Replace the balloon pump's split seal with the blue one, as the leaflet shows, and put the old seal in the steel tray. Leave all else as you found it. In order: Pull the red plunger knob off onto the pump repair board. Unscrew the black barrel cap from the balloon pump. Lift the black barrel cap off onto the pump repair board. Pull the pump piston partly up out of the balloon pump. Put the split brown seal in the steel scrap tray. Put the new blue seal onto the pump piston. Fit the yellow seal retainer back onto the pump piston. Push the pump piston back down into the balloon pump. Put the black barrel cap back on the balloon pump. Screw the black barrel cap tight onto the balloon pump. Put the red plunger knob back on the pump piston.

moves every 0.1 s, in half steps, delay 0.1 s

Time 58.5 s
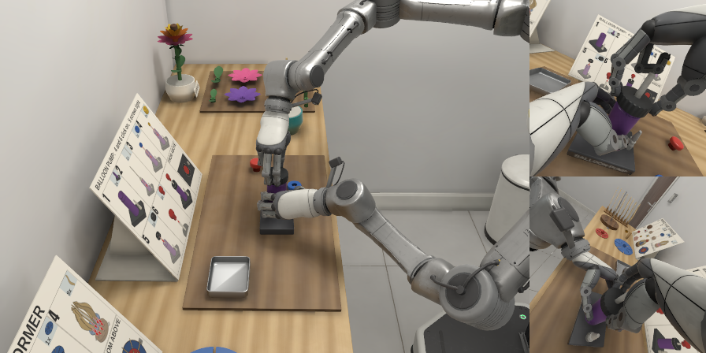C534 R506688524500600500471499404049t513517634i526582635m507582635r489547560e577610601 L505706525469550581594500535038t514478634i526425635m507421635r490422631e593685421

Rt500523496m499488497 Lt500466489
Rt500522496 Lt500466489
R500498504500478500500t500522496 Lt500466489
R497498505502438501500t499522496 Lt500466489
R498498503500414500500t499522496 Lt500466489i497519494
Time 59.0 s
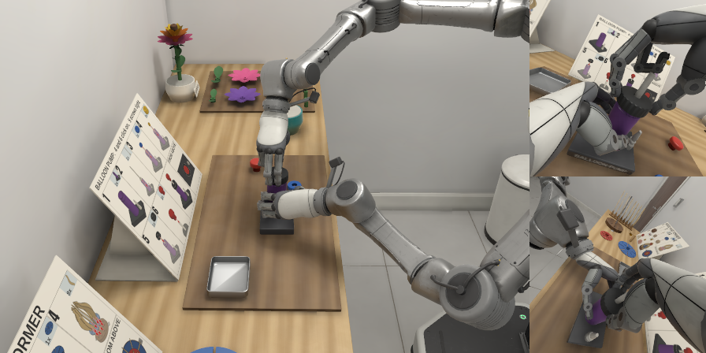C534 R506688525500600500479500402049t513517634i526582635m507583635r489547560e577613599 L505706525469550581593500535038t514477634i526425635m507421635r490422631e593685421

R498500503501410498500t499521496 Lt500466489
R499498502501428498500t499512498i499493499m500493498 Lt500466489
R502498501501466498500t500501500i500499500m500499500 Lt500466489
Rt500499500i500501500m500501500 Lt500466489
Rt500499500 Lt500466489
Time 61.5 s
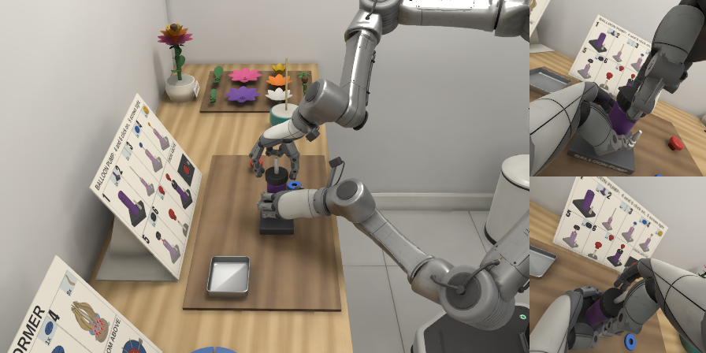C534 R505687525500600498409500542064t512511634i526591635m507591636r489544571e573610589 L505706525469550581594500535038t514477634i525425635m507421635r490422631e593685421

R503500499504600498500t500503500i500497500m500497500 Lt500466489
R503498499504594498500t501506500i500494500m500493500 Lt500466489
R506498499504572498500t502510500i500491500m500490500 Lt500466489
R506500499503536499500t500499500i500495500m500495500 Lt500466489
R503500502501510498500t500497500i500495500 Lt500466489
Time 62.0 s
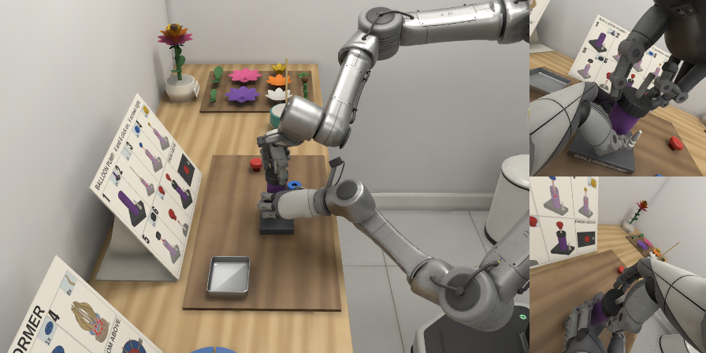C534 R505687525499600500473500596054t513515634i526585636m507585636r489544571e570617566 L505705525469550581594500535038t514477634i525425635m507421635r489422631e593686421

Rt500505500i500498500m499496499 Lt500466489
R503500499500488500500t502521497i499491498m499490497r500500498e499490502 Lt500466489
R503500499500462500500t503534493i498486497m499484495r500500497 Lt500466489
R502498501500434500500t503535491i498483496m500482494r500500497 Lt500466489
R502498501500412500500t503534492i498483497m500481495r500500497 Lt500466489
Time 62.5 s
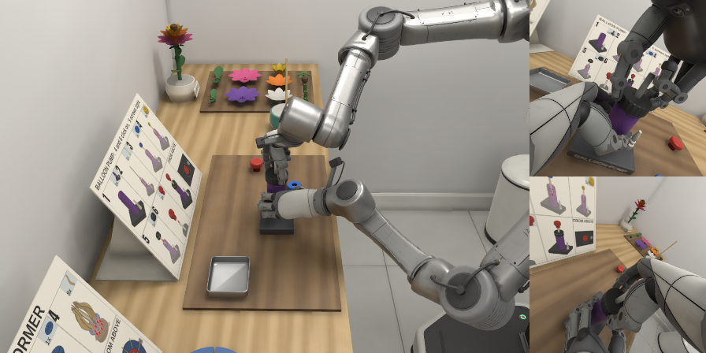C534 R505688525500600500465500594049t513517634i526581635m506583635r489544569e570615567 L505705525469550581594500535038t514477634i525425635m507421635r489422631e593685421

R503498502500400500500t502531492m500482495r500500497e510474589 Lt500466489
R503498502498394499500t502529493i499485497m500483495r500500497 Lt500466489
R503498502498392499500t501526495i499488498m500486497r500500497e521478594 Lt500466489
R502498504497394501500t501523496i499490498m500488497r500501497 Lt500466489
R502498504497394501500t501521496m500489497r500501497 Lt500466489
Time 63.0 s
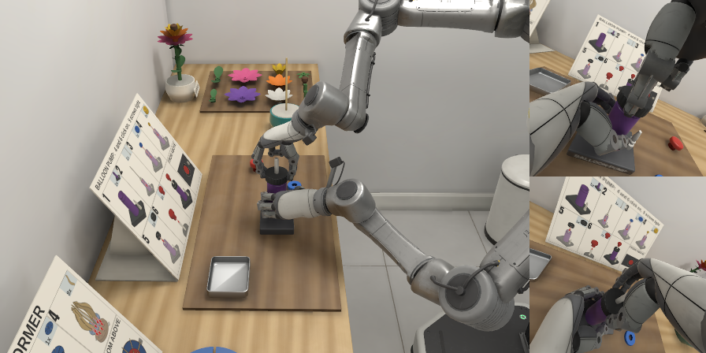C534 R505687524500600501405500530049t513517634i526581635m507582635r489544565e573609590 L505705525469550581594500535038t514477634i525425635m507421635r489422631e593685421

R502498504498394499500t500518497i499492499m500490498e524476560 Lt500466489
R502498504498406499500t500517498r500501498 Lt500466489
R502498504497430501500t500517497m499489497e504460505 Lt500466489
R501500503498450499500t500518497i498490498r500501499 Lt500466489
R501500503498458499500t500518497r500501499e492444467 Lt500466489
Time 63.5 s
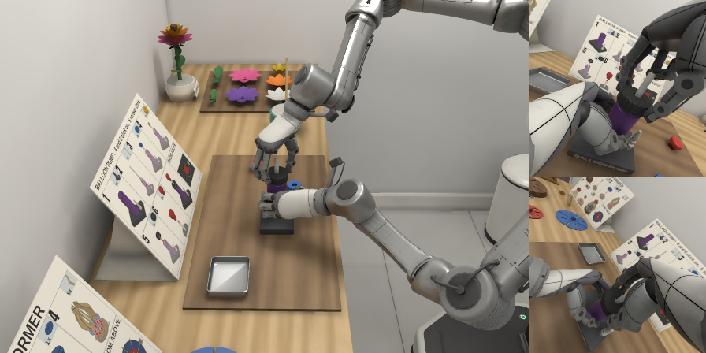C534 R506687524499600501416500446049t513517634i526581635m507583636r489545561e578601602 L505705525469550581594500535038t514477634i525425635m507421635r489422631e593685421

R500498504498460499500t500519497m500488497e491438454 Lt500466489
R498498506500460500500t500522496i499489498m500487497e490464460 Lt500466489
R498498503500460500500t500523496 Lt500466489
R501498503500458500500t500522496e498574525 Lt500466489
R500498504500456500500t500523496e503600533 Lt500466489
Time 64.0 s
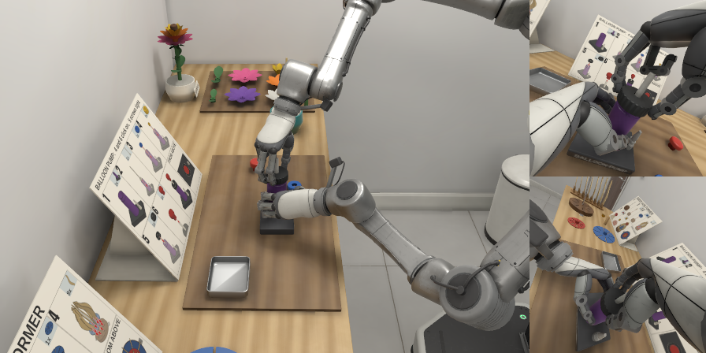C534 R506687524500600500443500418049t513517634i526581635m507582635r489546560e577592596 L505705525469550581594500535038t514477634i525425635m507421635r489422631e593685421

R500498504500456500500t500522496e501596517 Lt500466489
R500498504501446498500t500522496 Lt500466489
R497498505501424498500t500521496 Lt500466489
R497498505501410498500t500521496 Lt500466489
R498500503500408500500t499520496 Lt500466489
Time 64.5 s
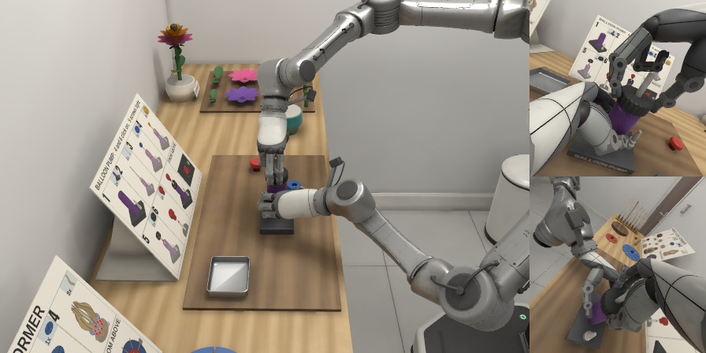C534 R506687525499600500491500400049t513517634i526581635m507583636r489546560e576615596 L505705525469550581594500535038t514477634i525425635m507421635r489422631e593686421

R501496503498426499500t499519496 Lt500466489
R502488501499460497500t499519496 Lt500467489
R502474501t499519496 Lt500466489
R501456503t499520496e498474492 Lt500466489
R503444502t499522496e497462498 Lt500466489
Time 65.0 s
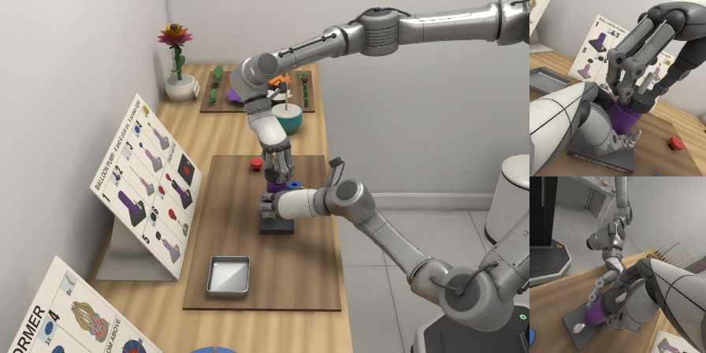C534 R506685525500600499542499409049t513517634i526581635m507583636r489546560e571619578 L505706525469550581594500535038t514477634i525425635m507421635r489422631e593686421

R504440500t499523496 Lt500466489
R503442499t499523496 Lt500466489
R502456501t499523496 Lt500466489
R502472501t499523496 Lt500466489
R503486499t499523496 Lt500466489r501505499
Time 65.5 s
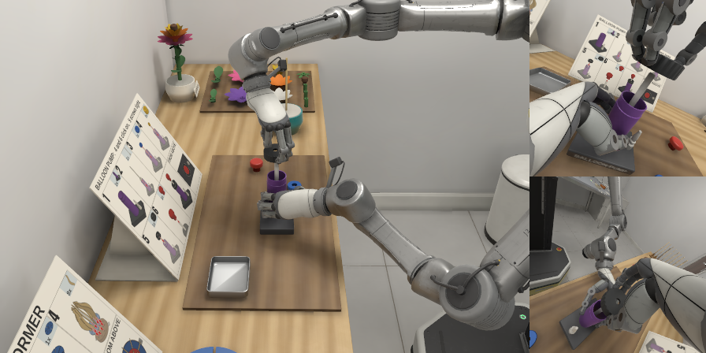C534 R506671525500600500542500409049t513516634i526581635m506582636r489546560e571611580 L505705525469550581594500535038t514477634i525425635m507421635r489422631e593685421

Rt499523496 Lt500466489
Rt499523496 Lt500466489
Rt499523496 Lt500466489
Rt499523496 Lt500466489
Rt499522496 Lt500466489
Rt499522496 Lt500466489
Rt499522496 Lt500466489
Rt498523496 Lt500466489
Rt498523496 Lt500466489
Rt498523496m501488496 Lt500466489
R503498502500502500500t498522496 Lt500471492i498517495m500511497r500504500
R498498518500520500500t498522496 L502508497t500488498i499507499m500505499r500502500
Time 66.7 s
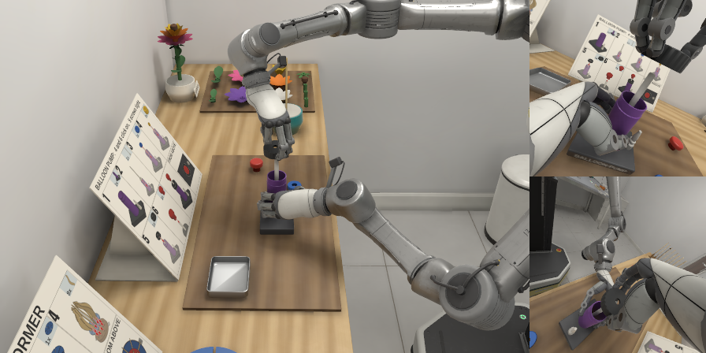C534 R506669525500600500542499409049t513516634i526581635m507582636r489546560e571610580 L505706525469550581594500535038t514477634i525425635m507421635r490422631e593685421

R490500539500544500500t498523496 L503504499t500501500i500499500m499500500r500499500
R483498560500568500500t498523496e526490597 L503500499m500499500
R479498574499584502500t498523496e537476611 L503498499i500499500m500499500r500499500
R479498582499590502500t498523496e543470605 L503496499t500500499m500499500r500499500
R480502580499592502500t498523496e544462587 Lt500501500i500498500m500498500r500498500
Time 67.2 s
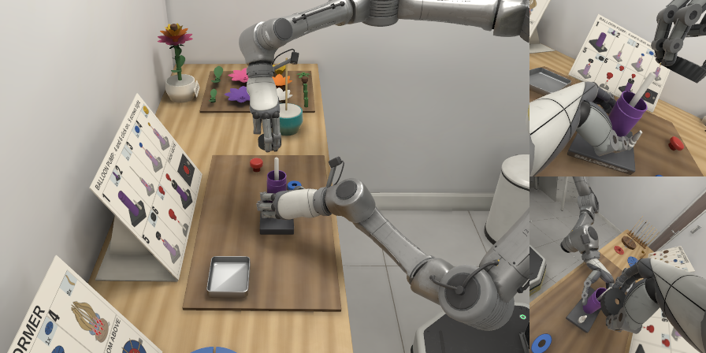C534 R502669536501600501496501400049t513516634i526580635m508582635r489546560e577607600 L505706525469550581593500536042t514480634i526423636m507420635r490421631e593685420

R480516573499588502500t498523496e537458561 Lt499505500i499493500m500494500r500494500
R482534567501580503500t498523496e526466538 L502498497t499508500i499488499m500491500r499491500
R485562550501558503500t498523496m499488497e511496516 L506488487t499509500i499487499m500490500r499488500
R494592529499536502500t498523496e495528497 L513480472t499508500i500490500m500491500r499489500
R499608513499518502500t498523496e485554486 L516474460m500495500r499494500
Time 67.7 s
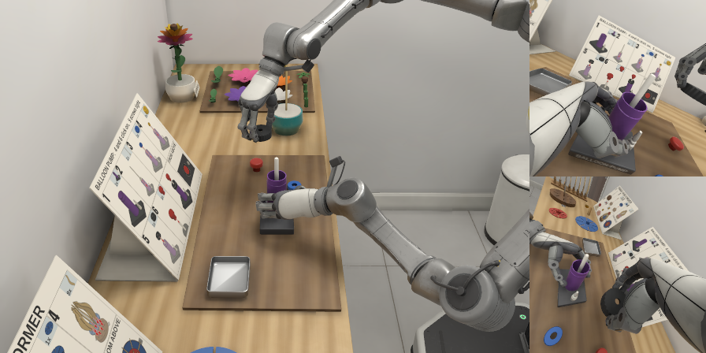C534 R496677555501600500430501429049t513516634i526580635m508582635r489546560e585598615 L506704524469550581593500536060t512487633i525411635m507411635r489411631e593685419

R501614503t498523496e486570482 L518470452m500498500
R503612499t498523496e486574477 L521472445498498499500
R504606500t498523496 L523480441497494498500
R503586499t498523496 L523492434490490496500e514482452
R503564499t498523496 L523504427487486494500e514478452
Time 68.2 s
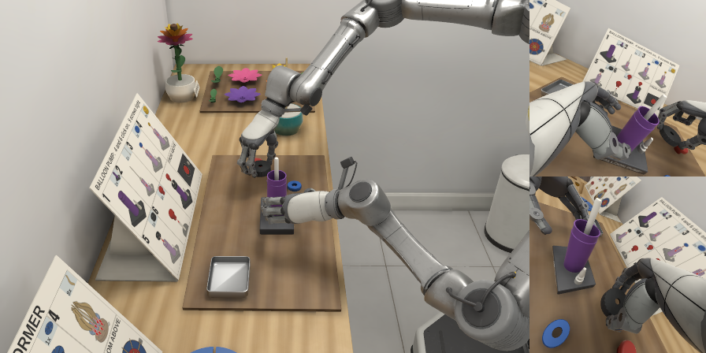C534 R496707557501600500425501434049t513516634i526580635m507582635r489546560e582614611 L511698511468551579593500538070t512492634i525406636m507406635r488405631e596681406

R503542499t498523496 L522510424485484493500e516482456
R503528499t498523496 L521510428485486493500e517486461
R504516500t498523496 L517506442489488495500e512486470
Rt498520497i499491499m500489497 L511506460492492495500e507490481
Rt499508499i499496499m500496499 L507504478495496497500e503496492
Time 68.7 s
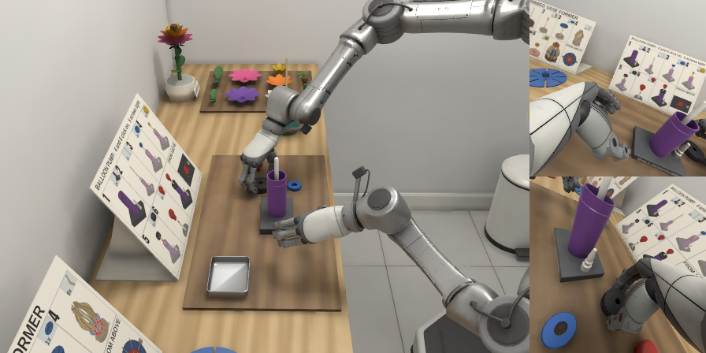C534 R496719557501600500425500434049t513516634i526580635m507582635r489546560e582623608 L515700491461562568587500550070t512492634i525406636m507406635r488405631e601677394

Rt500499500i500501500m500501500 Le498498499
hold
Ri500501500m500501500
Rt500500499i500501500m500501500
Rt500498500i500502500m500502500
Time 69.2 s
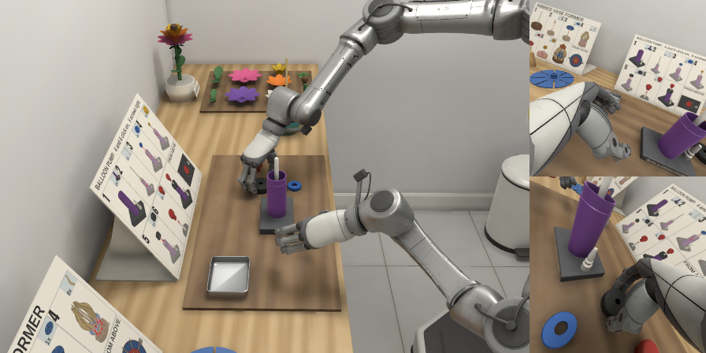C534 R496719557500600500425500434053t513514634i526582635m507584635r489546560e582623608 L516701488461564566586500551070t512492634i525406636m507406635r488405631e602676392

Rt499495500i500508500m500507500r500499502
Rr500499506
Rt500498500r500498508
Rt500501500i499502500r500498507
Rr500499505
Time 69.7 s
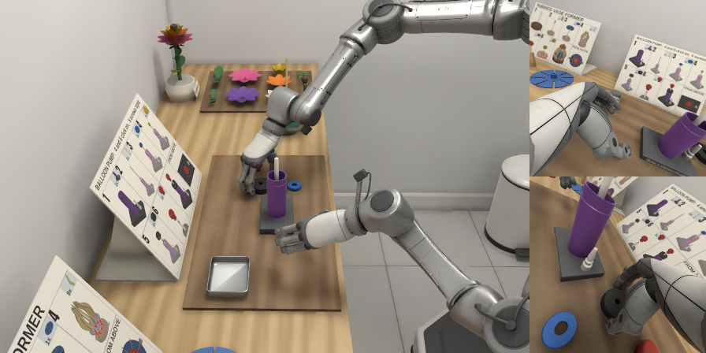C534 R496719557500600500425500434065t512510634i526590635m507591635r489544567e582623608 L516701488461564566586500551070t512492634i525406636m507406635r488405631e601676392

hold
R503486499r500500502
R503468499
R503452499
R504442500
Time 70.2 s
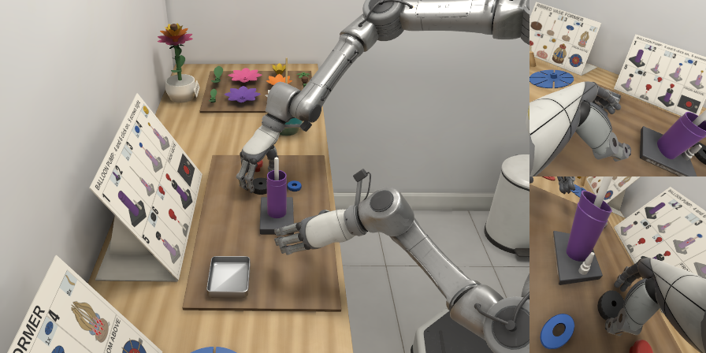C534 R496715557500600500425500434064t512511634i525590635m507591635r489544571e582621608 L516701488461564566586500551070t512492634i525406636m507406635r488405631e602676392

R504448500
R504464500
R504480498500500500500
hold
hold
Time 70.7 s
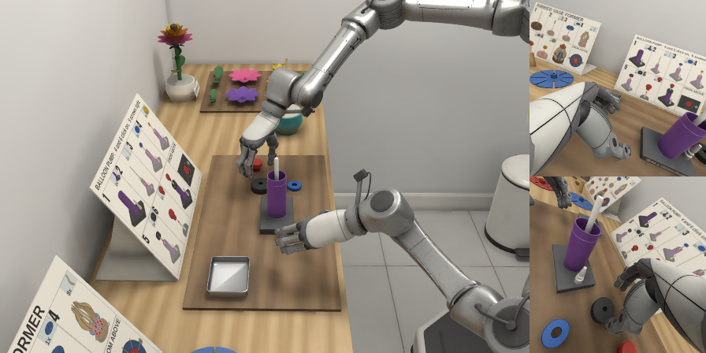C534 R496705557500600500425500434064t512511634i525590635m507591635r489544571e583614611 L516701488461564566586500551070t512492634i525406636m507406635r488405631e602676392

hold
Rt500499501i500503501m499497499
Rt499493501i497509501m498479491
Rt498485501i494513501m498462472
Rt497482499i493517499m500462454
Rt498486498i498510499m499477456
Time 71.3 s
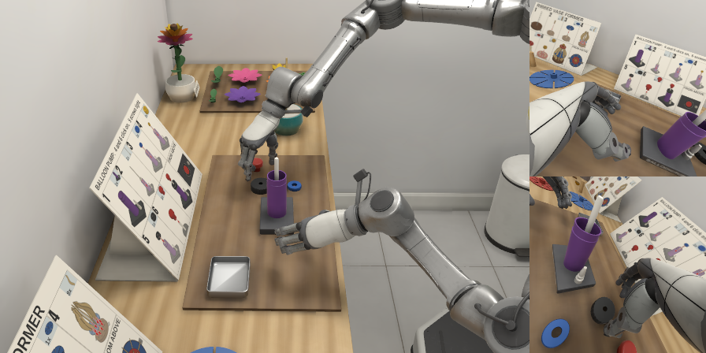C534 R496705557500600500425500434065t510500635i523601637m508562618r489544571e583614611 L516701488461564566586500551070t512492634i525406636m507406635r488405631e601676392

Ri498510497
Ri496504498
Ri496503499m501500497
hold
hold
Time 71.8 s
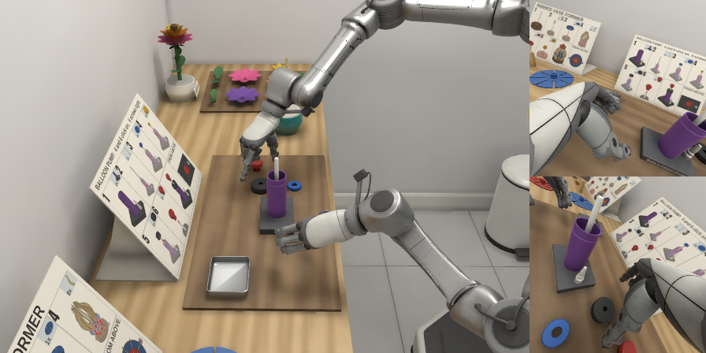C534 R496705557500600500425500434074t509490633i517613634m507547581r489544571e583614611 L516701488461564566586500551070t512492634i525406636m507406635r488405631e602676392

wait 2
Lt499503501i498496501m499511497r500505500
Lt498509501i495489501m498529485r499524493
Lt498515500i494488500m499541464r500547469
Lt498514499i493487498m501534453r500544450
Lm501518465r502525450
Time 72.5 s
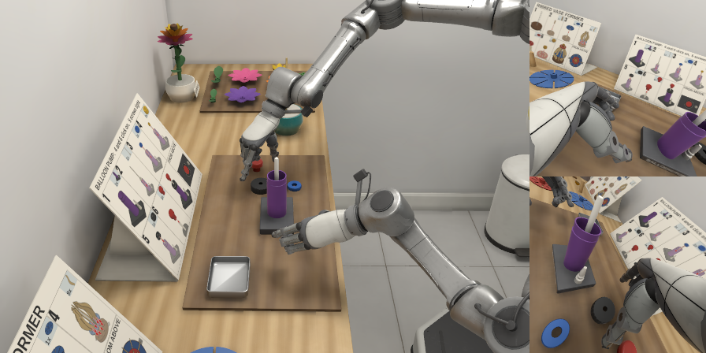C534 R496705557500600500425500434074t509490633i516612634m507547580r489544571e583614611 L516701488461564566586500551069t510501635i521396636m505435620r487432622e602676392

hold
Lt500501500m500502493
Lm501500495r500500497
hold
R503490499t501505501i500497501e497490493 Lt500498501i500506501r500500499
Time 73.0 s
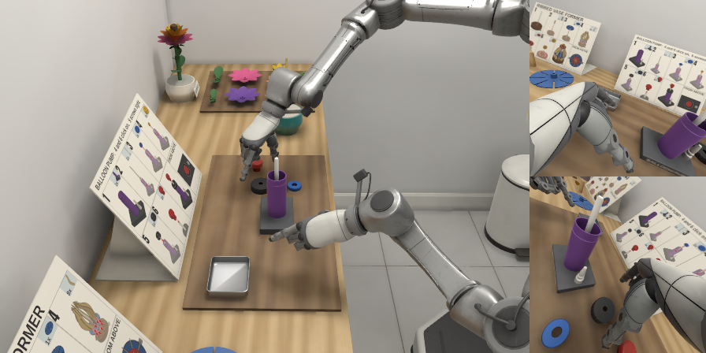C534 R496705557500600500425500434074t509490633i516612634m507547580r489544571e583614611 L516701488461564566586500551073t509510633i516388634m506453582r489457572e602676392

R503468499t502509501i500494501e500480500 L502498501500498500500t501495501i500510501
R503440499t502511501i500491501e503466507 Lt501491501i500512501
R504410500500502500500t502511500i500490500e507450511 Lt502490500i500511500
R508396495496510500500t502510500i500490500e512438515 L504498500t501493500i500510500
R516408489487524499500t502510500i500490500 Li500510500
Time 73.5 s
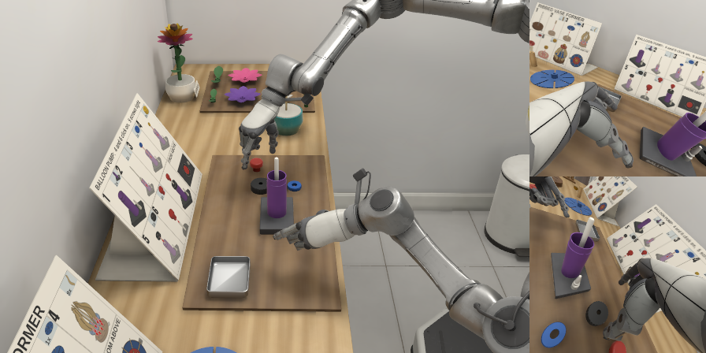C534 R496693557500600500424500435057t511502634i517603636m507547580r489544571e584605613 L516701488460564566586500552058t510502635i516401636m507453580r489457571e601676393

R523428482479538499500t502510500i500489500e529484540 Lt501498499i500511500
R531450477471552498500t502511500i500489500e538542557 L502498501498500499500t501494500i500504500
R536460473465562499500t502510500i500489500 Lt502491500i500504500
R540470471461570502500t502509500i500489500 Lt502490500i500503500
R541476465458574502500t501508500i499489500 Lt502491500
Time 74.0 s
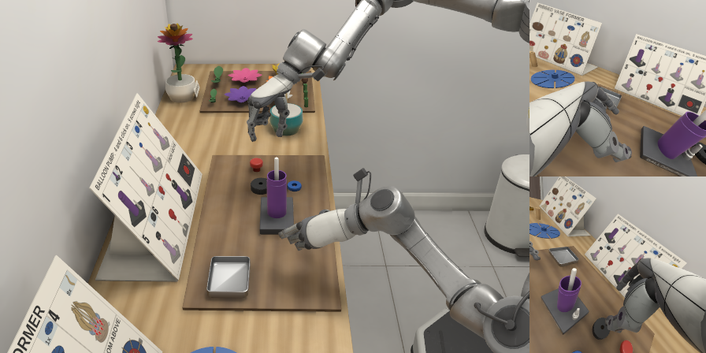C534 R502675551496598480405490470033t513517634i517586636m507547580r489544571e593605625 L516701488460565565586500552044t511493634i516413636m507453580r489457571e601676393

R543480461457576501500t501507500i500495500 Lt500501500
R542484460457576501500t501505500i500495500e506592490 Lt500492499i501512498m500500498r500500498
R539490461460572500500t500502500e495584473 Lt500501500i500500499m499500500r501500500
R534496458462566500500t500499500e484578457 Lt501497500i500498500r500500501
R522510457471554501500t500506499i500492499m500500498r500500499 Li500496501r500500501
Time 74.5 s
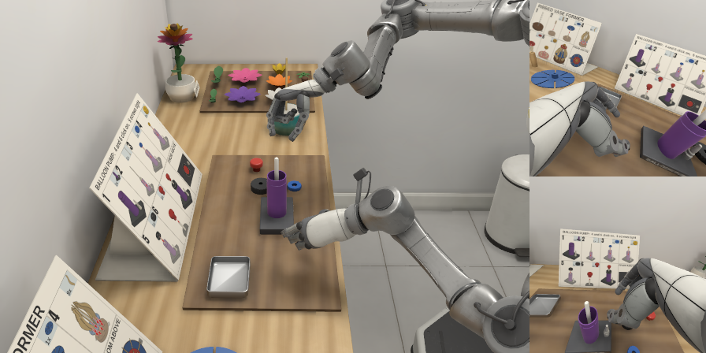C534 R511669540471585455410491542018t515527634i516575636m507547580r489544571e597630627 L516701488460565565586500552030t513484634i517423634m507453579r489457570e601676393

R507524459481538500500t500501500i500499500m499500500r500500501 Lt501497500i500498501
R493530470490520501500t500504499i500496499r499500500
R489528479t500498500i500503500m500500501r500500501
R496516491 L502498501
Rt500498501
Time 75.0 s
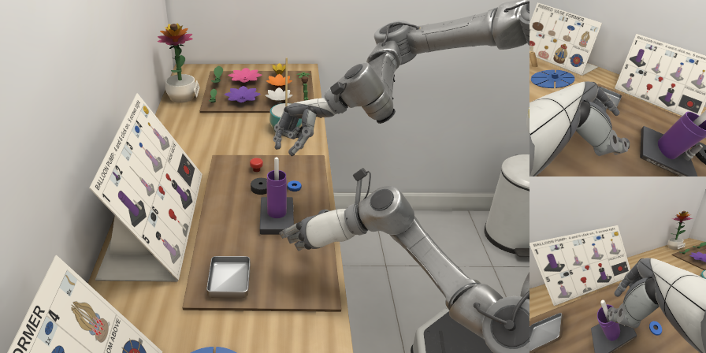C534 R511674531457577452426500567013t515529633i517571635m506547580r489544571e593644616 L516701488460565565586500552031t513482634i517417636m506453580r489457571e601676393

hold
R502498501
hold
hold
hold
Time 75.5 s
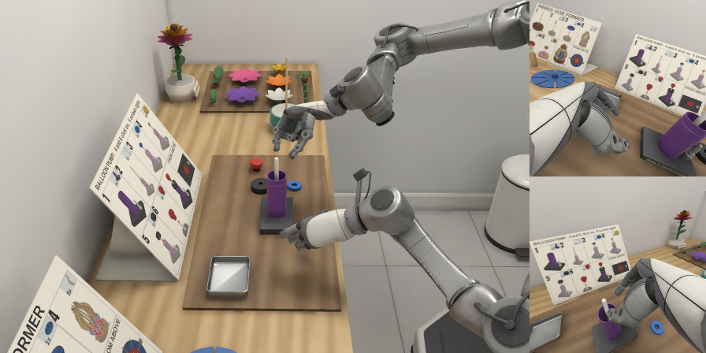C534 R511674531457577452426500567017t515528634i517573635m507547580r489544572e593644615 L516701488460565565586500552031t513482634i517417636m506453580r489457571e601676393

R502498501
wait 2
R501500498t500502500
R497508493t501505500i500498500
R493516489i500496500
R488524485e491508480
R486526484i499500500
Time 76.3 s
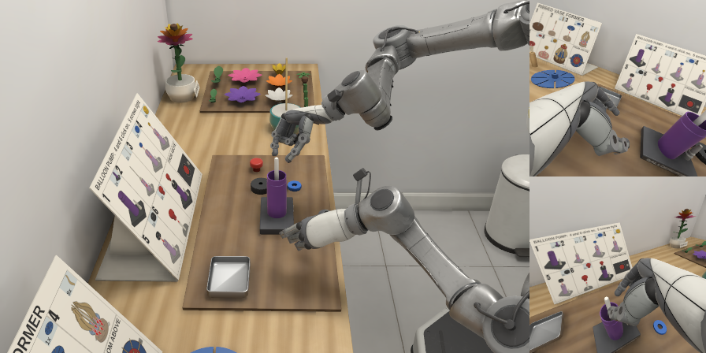C534 R509677529457577453426500567011t515532634i517571635m507547580r489544572e592646614 L516701488460565565586500552031t513482634i517417636m506453580r489457571e601676393

R490522486t500506499i500496499m500500499r500500499
R494518491t500501500i499500500m499500500r500500499
R497508493t500502500i500498500
R501500498t500505499i501495499m500500499r500500499
Rt500498500i500499500m500500501r500500501
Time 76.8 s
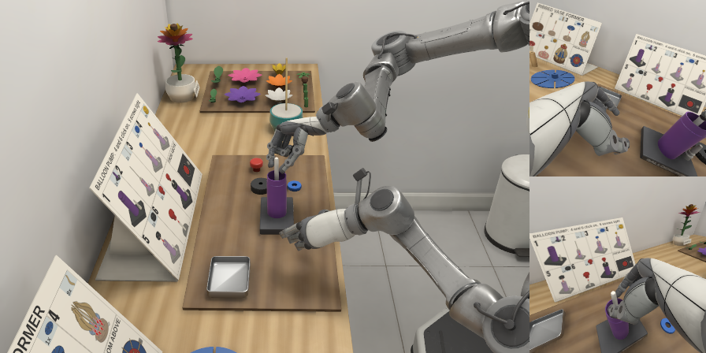C534 R507682526457577452426500567007t516535634i516569635m506547580r489544571e591648609 L516701488460565565586500552031t513482634i517417636m506453580r489457571e601676393

Rt500500501
R502498501t500502501i499499501
hold
Rt501506499i500496500
Rt501506500i501495500
Ri501495500
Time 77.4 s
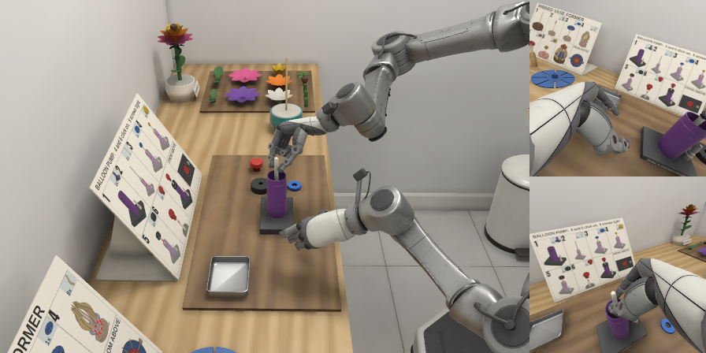C534 R507682526457577453426500567001t517539635i517565636m507547580r489544572e591648609 L516701488460565565586500552031t513482634i517417636m506453580r489457571e601676393

Rt500500499i500499500
Rt501505497i501494497m500500498r500500499
Rt501511495i502489495m500500496r500500497
Rt501514495i502487495
Rt501513496m500500496r500500497
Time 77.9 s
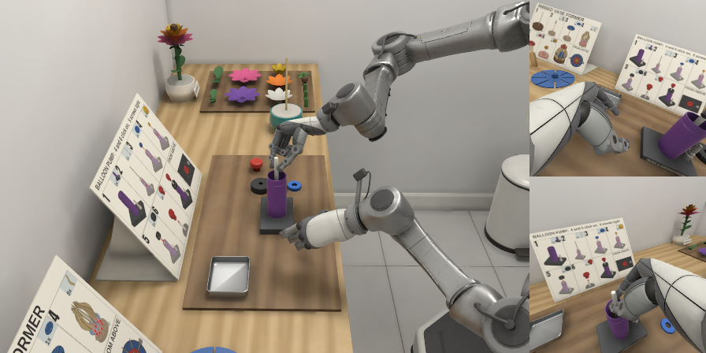C534 R507682526457577453426500567000t517541634i518563635m506547579r489544571e591648609 L516701488460565565586500552031t513482634i517417636m506453580r489457571e601676393

Rt501513496m500500497r500500497
R502494501t501513496m500500497r500500497
R502472501t501513496m500500497r500500497
R502446501t501512496m500500497r500500497e488468504
R503422502t501512496m500500497r500501497e482452505
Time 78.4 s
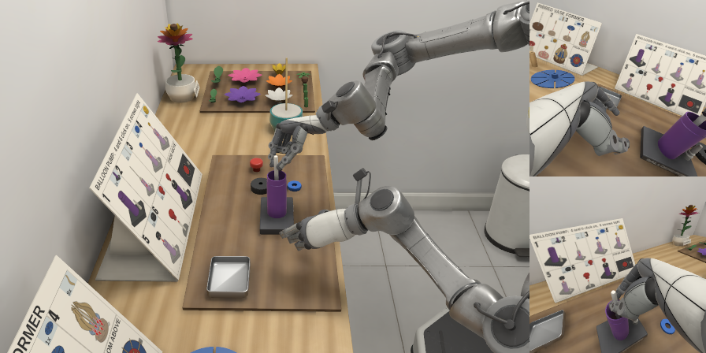C534 R506680526457576452426500567000t517542634i517563635m507547574r489544566e591647610 L516701488460565565586500552031t513482634i517417636m506453580r489457571e601676393

R503404499t501512496m500500497r500501497e481448504
R503398499t501512496m500500497r500501497e478442501
R504400498t501512496m500500497r500501498e479442496
R509414489t501512496m500501498e480452490
R516434475t501512496m500501498r500502499e480464480
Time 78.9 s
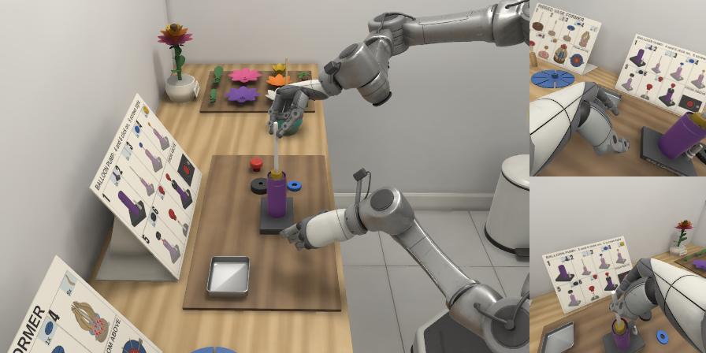C534 R507656526456576452426500567000t517542634i517563635m507547569r489545561e586633611 L516701488460565565586500552031t513482634i517417636m506453580r489457571e601676393

R527466458t501512496e480486468
R531492446t501512496e481504462
R529524450t501512496e486520463
R525548461t501512496e493530470
R516570479t501512496e505544484
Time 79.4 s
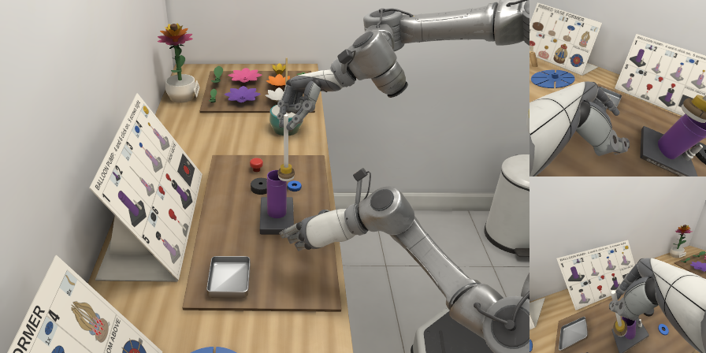C534 R513649515457577453426500567000t517542634i517563635m507548568r489547560e581630603 L516701488460565565586500552031t513482634i517417636m506453580r489457571e601676393

R508584495t501512495e515554495
R503590502t501512495e517552499
R503586502t501512496e517548499
R503568502t501512496
R503546502t501512496
